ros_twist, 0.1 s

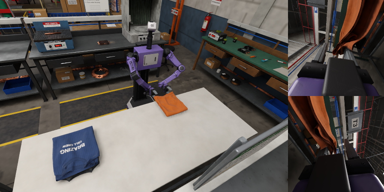R 503 -88 853, 98 1 18, -18 0 98, 55. L 500 109 854, 98 1 18, 18 0 -98, 58. Base. Camera 1482 -774 1909, -65 35 -67, 41 91 7

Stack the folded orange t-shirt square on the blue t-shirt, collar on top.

right_twist: {linear: {x: 0.039, y: 0.003, z: -0.008}, angular: {x: 0.00, y: 0.00, z: 0.00}}
right_gripper: {position: 0.055}
left_twist: {linear: {x: 0.041, y: -0.003, z: -0.011}, angular: {x: 0.00, y: 0.00, z: 0.00}}
left_gripper: {position: 0.058}
cmd_vel: {linear: {x: 0.000, y: 0.000}, angular: {z: 0.00}}
